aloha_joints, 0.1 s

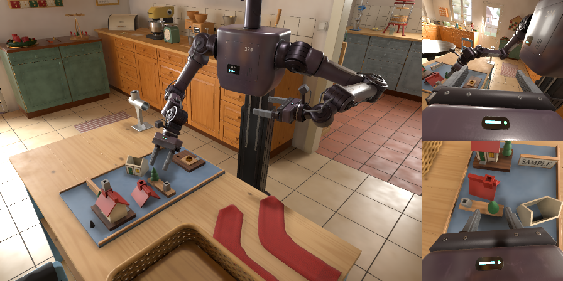R joints 18 28 -37 105 -19 -68 -119, 573 -112 82, 66 2 -75, 4 -100 0, 56. L joints -43 65 43 126 -57 63 -137, 312 197 318, -4 -100 -7, -100 4 6, 110. Torso joints 750. Base. Camera 1222 553 712, -73 -47 -50, -55 84 1
[-0.756, 1.130, 0.742, 2.200, -0.991, 1.099, -2.395, 1.00, 0.313, 0.484, -0.639, 1.836, -0.338, -1.185, -2.083, 0.51, 0.750, 0.000, 0.000, 0.000]

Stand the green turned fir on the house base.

[-0.755, 1.133, 0.740, 2.198, -0.990, 1.100, -2.395, 1.00, 0.337, 0.483, -0.665, 1.791, -0.319, -1.157, -2.086, 0.42, 0.750, 0.000, 0.000, 0.000]
